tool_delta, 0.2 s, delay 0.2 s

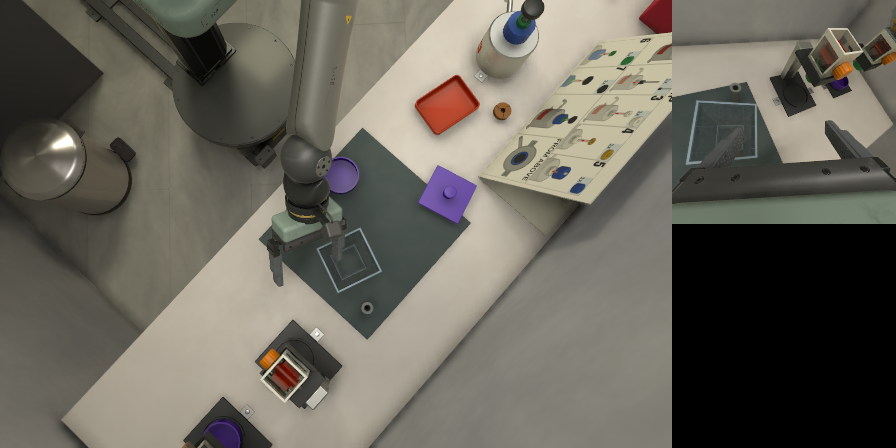R -54 906 31, -2 72 -70, -83 -40 -38, 110. Camera 1072, -1 99 11, 100 1 0

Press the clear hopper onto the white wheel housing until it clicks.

R493451488522512519500
